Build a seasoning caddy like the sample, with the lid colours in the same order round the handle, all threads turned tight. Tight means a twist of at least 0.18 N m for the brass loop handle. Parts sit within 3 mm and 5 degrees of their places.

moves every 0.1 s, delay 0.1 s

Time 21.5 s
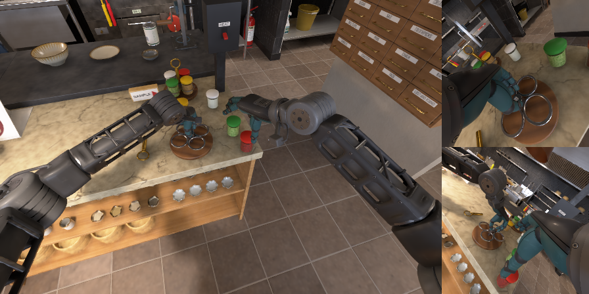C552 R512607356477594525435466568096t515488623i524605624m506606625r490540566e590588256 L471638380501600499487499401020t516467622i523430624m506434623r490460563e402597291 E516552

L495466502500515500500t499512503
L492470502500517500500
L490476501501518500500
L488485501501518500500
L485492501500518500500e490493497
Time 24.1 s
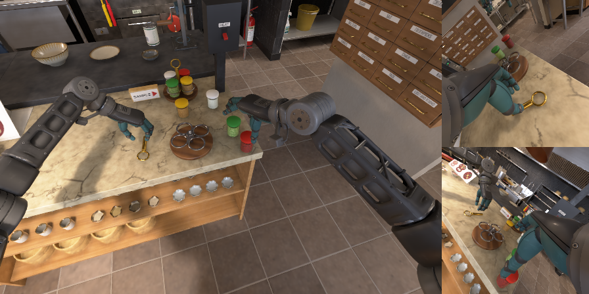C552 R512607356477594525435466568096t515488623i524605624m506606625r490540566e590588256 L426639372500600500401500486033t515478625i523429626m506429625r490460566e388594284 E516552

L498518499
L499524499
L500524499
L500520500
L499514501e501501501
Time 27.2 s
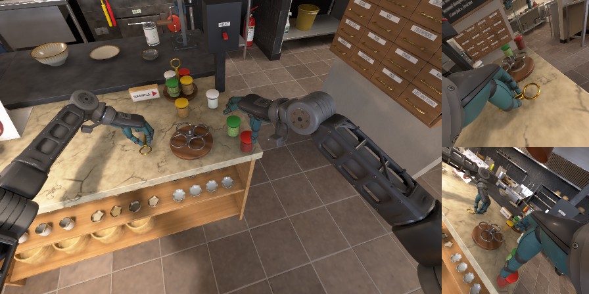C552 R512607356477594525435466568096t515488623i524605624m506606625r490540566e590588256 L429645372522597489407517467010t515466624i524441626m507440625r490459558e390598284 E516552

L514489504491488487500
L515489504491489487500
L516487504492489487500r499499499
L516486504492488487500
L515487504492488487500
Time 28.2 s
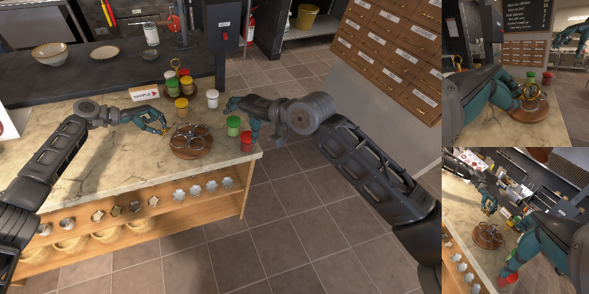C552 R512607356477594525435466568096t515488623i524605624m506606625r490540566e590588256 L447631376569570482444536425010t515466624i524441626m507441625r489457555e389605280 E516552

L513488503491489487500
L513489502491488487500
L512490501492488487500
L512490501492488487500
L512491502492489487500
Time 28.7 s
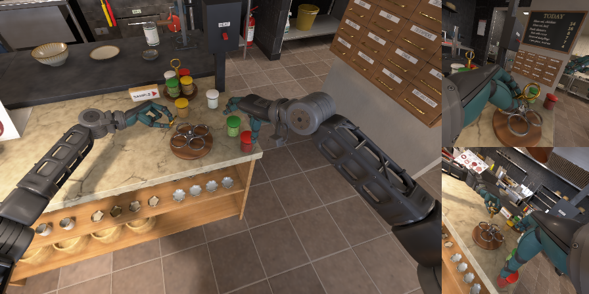C552 R512607356477594525435466568096t515488623i524605624m506606625r490540566e590588256 L454624377587549489470533411010t515466624i524441626m507441625r489457555e386609275 E516552

L511492502492489487500
L511494501492489487500
R498501501 L511495500492488487500
R495504504501499501500 L512496500492488487500
R490509509502498502500 L512497500491489488500
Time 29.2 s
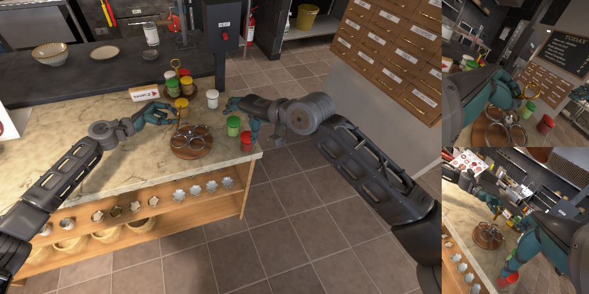C552 R512607357477594525435466568096t515488623i524605624m506606625r490540566e590588256 L461620378597526503497523403010t515466624i524441626m507441625r489457555e384614269 E516552

R484514514503496503500 L511497500491489487500
R479517518503495504500 L511498501492488487500
R477519519503495504500 L512500501492488487500
R481515516503496503500 L512499500493490489500
R487511511503497502500 L509499500495493492500
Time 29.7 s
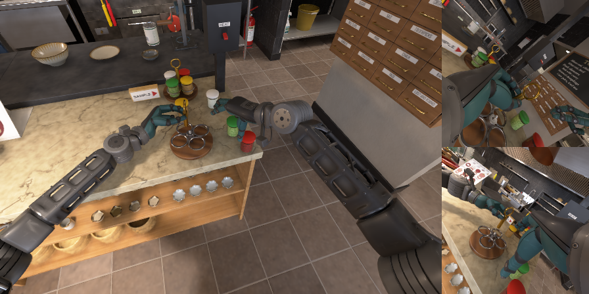C552 R502615365469591527433459561096t515488623i524605624m506606625r490540566e579593260 L467618379598505521521505402010t515466624i524441626m507441625r489457555e383617266 E516552

R494506506 L505500500497496495500t504486496i498509497m499506498
R498503502 L503500500
R500501501
L500499501500500500500
hold
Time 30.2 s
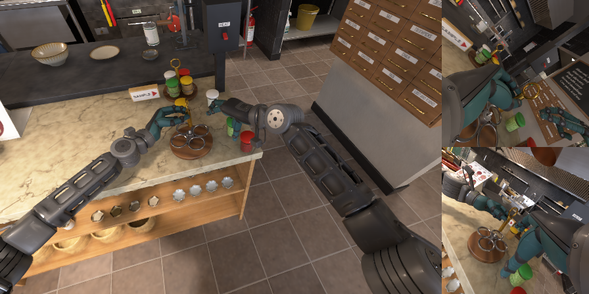C552 R499618367467590529432457559096t515488623i524605624m506606625r490540566e573595261 L469618379597500526526500403010t515466624i523441626m506441625r489457555e384618266 E516552

L500500500
hold
hold
L500500500
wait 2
L498504499
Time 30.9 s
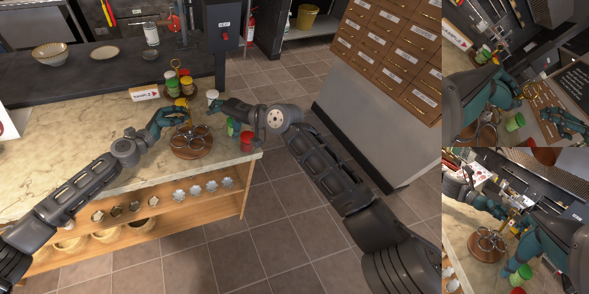C552 R499618367467590529432457559096t515488623i524605624m506606625r490540566e573595261 L469618379597500526526500403010t515466624i523441626m506441625r489457555e384618266 E516552

L496509499501500500500t502486495i499510496m500505498
L496512499
L498510499
L499505500
hold
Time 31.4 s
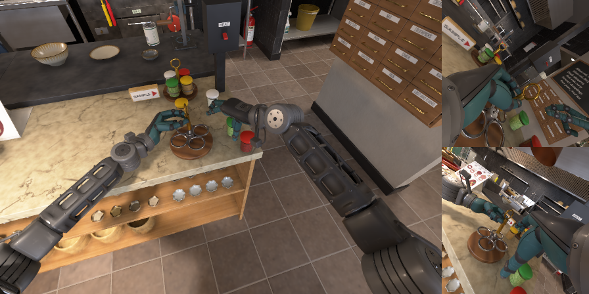C552 R499618367467590529432457559096t515488623i524605624m506606625r490540566e573595261 L467622379597500526526501403009t514466624i524442625m506441625r489457555e386623263 E516552

hold
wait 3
L500498501
hold
hold
hold
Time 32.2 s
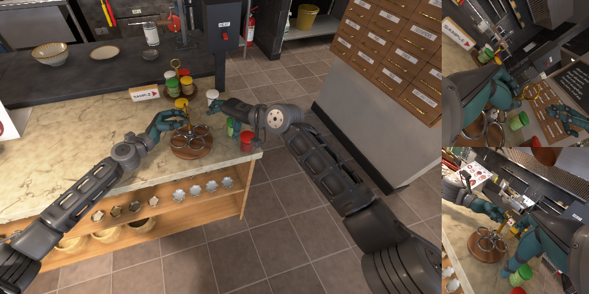C552 R499618367467590529432457559096t515488623i524605624m506606625r490540566e573595261 L467622379597500526526501403009t514466624i524442625m506441625r489457555e386623263 E516552

L501500500498500501500
L501500500496500502500
L499500501496500502500
L499502500497500501500t504486496
L500503500
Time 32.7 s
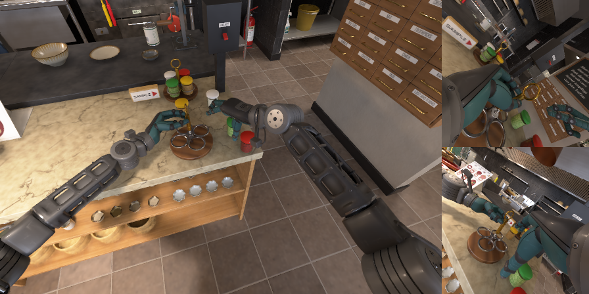C552 R499617367467590529432456559096t515488623i524605624m506606625r490540566e574595261 L468623379596503526526497404009t514466624i524442625m506441625r489457555e383617265 E516552

L501503499
L500503500
hold
L500501500
hold
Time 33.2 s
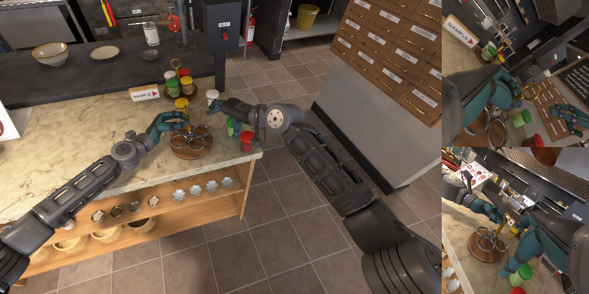C552 R499618367467590529432457559096t515488623i524605624m506606625r490540566e573595261 L468624379596503526526496404010t515466624i524442625m506441625r489457555e383617265 E516552

L500500500
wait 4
L500501500
hold
hold
hold
L500501501
L500503501
L500504500500501500500
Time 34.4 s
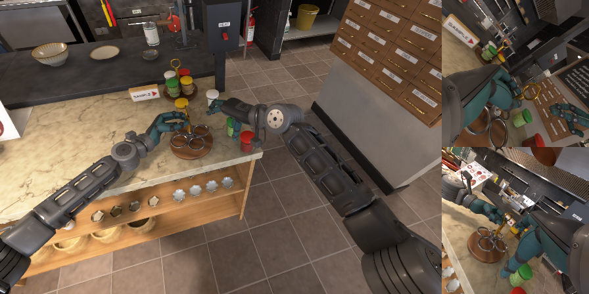C552 R499618367467590529432457559096t515488623i524605624m506606625r490540566e573595261 L468625379596503526526496404010t515466624i524442625m506441625r489457555e383618265 E516552

L500504500500503500500
L500502502500508500500e507504503
L500501504500512500500
L500500504500515500500
L500500504500517500500
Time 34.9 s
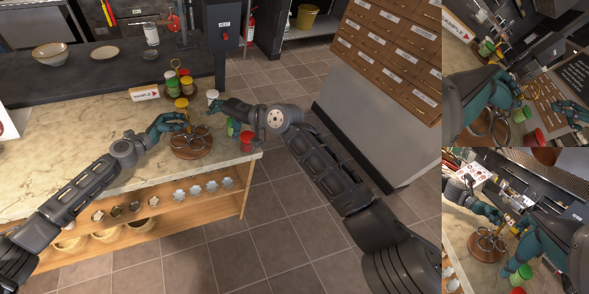C552 R499618367467590529432457559096t515488623i524605624m506606625r490540566e573595261 L468626380599503516516496401010t515467625i524442625m506441625r489457555e386620266 E516552

L500500504500517500500
L501500504500516500500
L501500503500513500500
L501499502500509500500t503485495m500503499
L501500501500505500500
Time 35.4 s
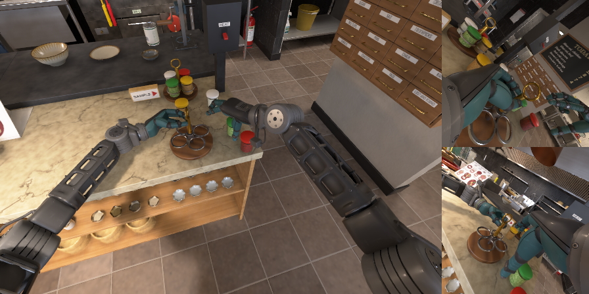C552 R499617367467590529432457559096t515488623i524605624m506606625r490540566e573595261 L468626380599503487487497401009t515467625i524443625m506442625r489457555e395618275 E516552

hold
hold
Rt500505501i500493501m500494500 Lt502488497i498506498m500502499
Rt500512501i500485501m500488500 Lt501496499i499502499m500501499
Rt500512501i500486501m500488500 Lt500501500i500499500m500499500
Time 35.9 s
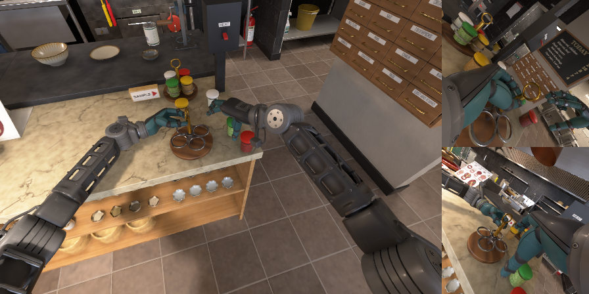C552 R499617367467590529432457559096t515490624i524601625m506603625r490540566e573595261 L468626380598503483483497402009t515467625i524443625m506442625r489457555e397617277 E516552

Rt500513500i500489500m500488500 Lt500503500i501497500m500497500
Rt500512500i500489500m500488500 Lt500505500i501495500m500495500
Rt500512500i500490500m500488500 Lt500516499i501482500m500482500r500502505
Rt500506500i500498500m500498500 Lt500526499i500474500m500475500r501501505
Rt501520498i499493499m500492498r500500498 Lt500530499i499468500m500470500r501501505
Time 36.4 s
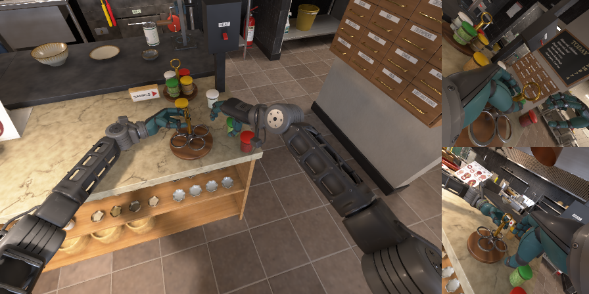C552 R499617367467590529432457559058t515510624i524582626m506584625r490540566e573595261 L468626380598503483483497402031t515477625i525431625m506430625r489458558e397617277 E516552

Rt500505500i500497500m500497500r500500499 Lt500521500i499478500m500478500r500501506
Rt501517498i499489499m500489499r500500498 Lr500501505
Rt499493501i501502500m500500501r500500501 Lr500501504
Lr500500502
hold
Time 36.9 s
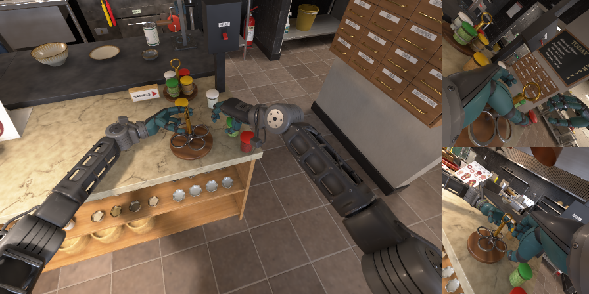C552 R499617367467590529432457559041t515521624i523576625m506578625r490540565e573595261 L468626380598503483483497402084t515503624i524404625m506404625r490460565e397617277 E516552

Rt500495500
hold
hold
L499499500
L497499500
L495500501
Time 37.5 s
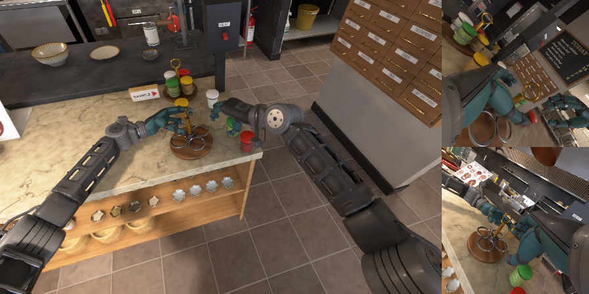C552 R499617367467590529432457559052t515513624i524580625m506580625r490540566e573595261 L468626380599503483483497401084t515503625i524404625m506404625r490460566e397617277 E516552

L493500501e496496501
L492500501
L491500502
L491500501500500501500
L493499500499498504500
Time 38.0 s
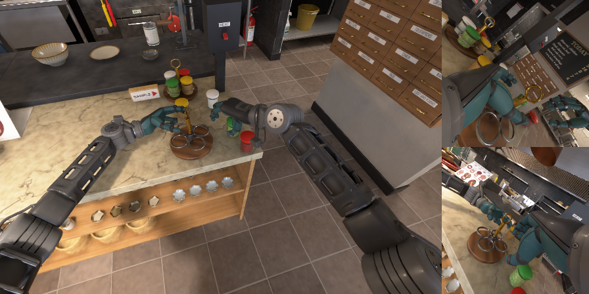C552 R499617367467590529432457559052t515513624i524580625m506580625r490540566e573595261 L464626381598503483483497402084t515503625i524404625m506404625r490460566e396616277 E516552

L495500499499495507500
L497501498499493511500
L498502496498491514500
R498497499499500499500 L498503494498490515500
R495493497497500497500 L498505492499490515500
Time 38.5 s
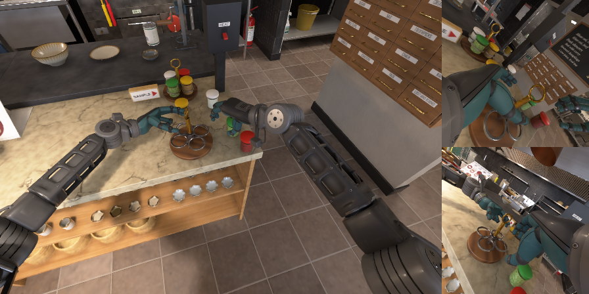C552 R499617367467590528432457559052t515513624i524580625m506580625r490540566e573595261 L462627380598520494496492400084t515503625i524404625m506404625r490460566e386611274 E516552

R492489495496501496500 L499505492499490515500
R491487495496501495500 L499505492498490515500
R492489495496501495500 L499504494498491513500
R493490496496500496500 L499504494499493510500e491467505
R494491496496500496500 L500504494499494509500e495476504
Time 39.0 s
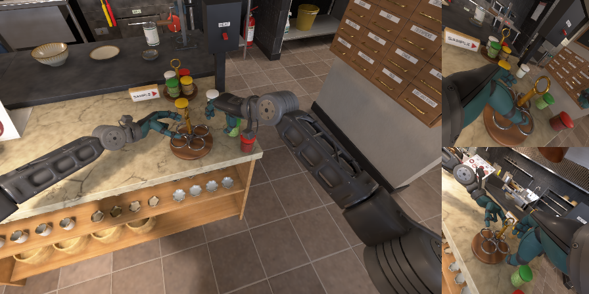C552 R496612364475594523430466563052t515513624i524580625m506580625r490540566e572589263 L461631377589545510515491402084t515503625i524404625m506404625r490460566e374594272 E516552

R494490496496501496500 L500505493498493511500e496490499
R492489495496501496500 L500505493498492513500e498503497
R491488495495501495500 L499505493498490514500
R491487494495501494500 L499505493499490515500
R491488495496501495500 L499504494499490516500
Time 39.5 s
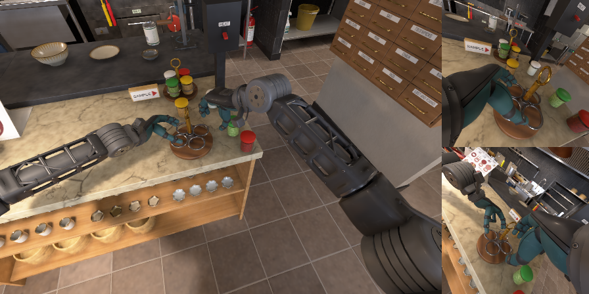C552 R492606361483597515428477566052t515513624i524580625m506580625r490540566e568582265 L460634374575563520531493405084t515503625i524404625m506404625r490460566e372589272 E516552

R493491496496500496500 L499504494498490516500
R496494497497500497500 L500504495498490515500
L501504496499490515500
L501504497499491513500
L502503498499493510500
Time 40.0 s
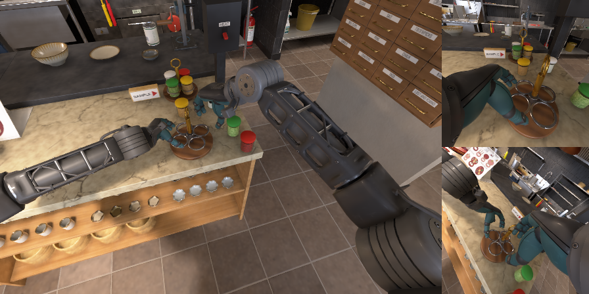C552 R490603360489599511428484567052t515513624i524580625m506580625r490540566e564576267 L459636371550581530549503413084t515503625i524404625m506404625r490460566e376591275 E516552

L501502499499496506500
hold
hold
hold
L501500500
R502500500 L503500501 B500500501
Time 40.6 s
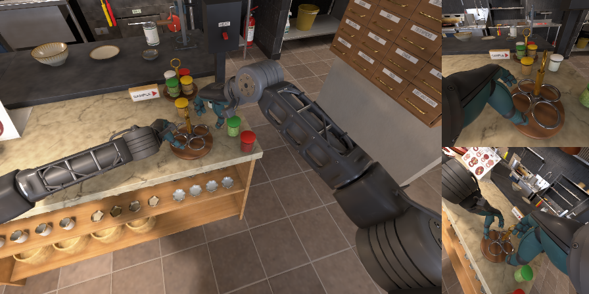C552 R490603360488599511428484567052t515513624i524580625m506580625r490540566e564576267 L459637371542585532553505415084t515503625i524404625m506404625r490460566e379592278 E516552

R504500500 L504500501 B500500503
R505500500500501500500e506496499 L505500501500501500500 B500500505
R506500500500502500500e507496499 L506500501 B500500506
R508499500 L509500502500502500500 B500500507
R510501499500501500500 L511500502 B500500508
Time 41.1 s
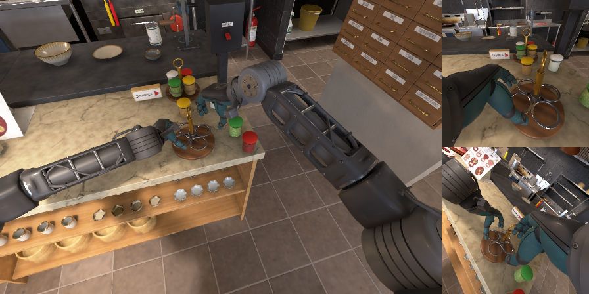C552 R492603360489599511429484568052t515513624i524580625m506580625r490540566e566576266 L461637372542585531552505415084t515503625i524404625m506404625r490460566e381593279 E516552

R512500499500502500500 L512500502500502500500 B500500510
R513500499500503500500 L514500502500502500500 B500500511
R514500499500503500500 L516500502500503500500 B500500512
R516501499500503500500 L517500502500503500500 B500500513
R517500499500502500500 L518500502500503500500 B500500515
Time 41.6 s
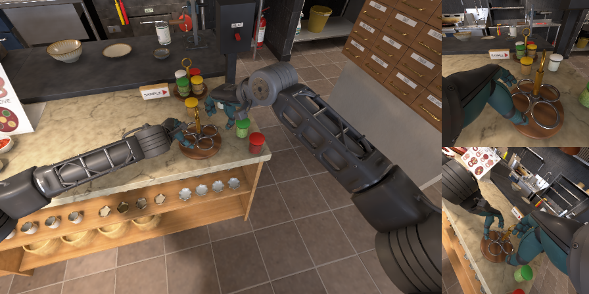C552 R498603359489599512431484571052t515513624i524580625m506580625r490540566e572577265 L468638373544585529548505413084t515503625i524404625m506404625r490460566e385594282 E516552

R518500499500503500500 L519500502500503500500 B500500516
R520500498500503500500 L521500502500503500500 B500500517
R521500497500504500500 L523500501500504500500 B500500518
R522500497500504500500 L524500501500504500500e515500509 B500500519
R522500496500504500500 L524500501500504500500 B500500520
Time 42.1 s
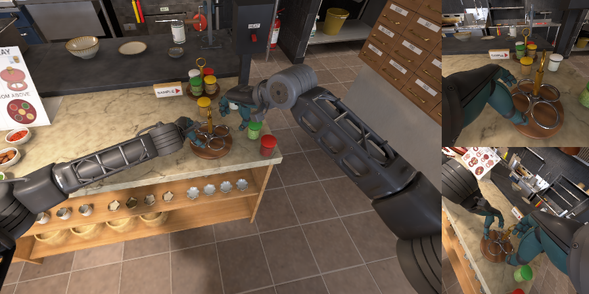C552 R508603359490599512436484575052t515513624i524580625m506580625r490540566e579578262 L479637373545585526543505410084t515503625i524404625m506404625r490460566e392596286 E516552

R523500496500504500500 L526499501500504500500 B500500521
R525500496500504500500 L527501500500504500500 B500500522
R526500495500504500500e520498490 L528500500500504500500 B500500522
R526500494500505500500 L529500500500505500500 B500500523
R526499494500505500500 L530500499500505500500 B500500524
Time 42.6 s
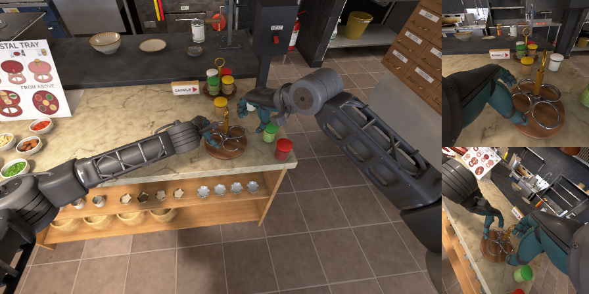C552 R521603356491599513441484579052t515513624i524580625m506580625r490540566e589579258 L492637374547585523536505407084t515503625i524404625m506404625r490460566e401597290 E516552

R527500493499505500500 L530500498500505500500 B500500524
R527500493499505500500 L530500498500505500500e520499507 B500500524
R528500492500505500500 L531500497500505500500e521498507 B500500525
R528500492500505500500 L531500497501505500500e522499506 B500500526
R527500491500505500500 L531500496500505500500 B500500526
